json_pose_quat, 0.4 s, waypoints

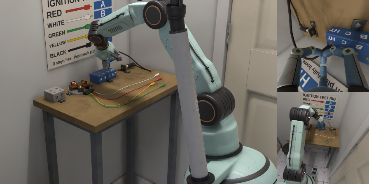R 621 -144 872, 32 -59 -74, 59 74 -33, 3, tips 0 -10 133, 7 4 129, -8 6 134. Base. Camera -608 1129 1480, 58 -71 -40, -77 -64 1
{"arm": {"position": [0.621, -0.144, 0.872], "rotation": [0.251, 0.255, 0.898, -0.257], "gripper": 0.003, "thumb": [0.000, -0.010, 0.133], "index": [0.007, 0.004, 0.129], "middle": [-0.008, 0.006, 0.134]}, "base": [0.000, 0.000, 0.000]}

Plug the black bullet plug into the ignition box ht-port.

{"arm": {"position": [0.616, -0.137, 0.869], "rotation": [0.202, 0.260, 0.921, -0.209], "gripper": 0.000, "thumb": [0.000, -0.002, 0.128], "index": [0.004, 0.002, 0.127], "middle": [0.002, -0.001, 0.126]}}
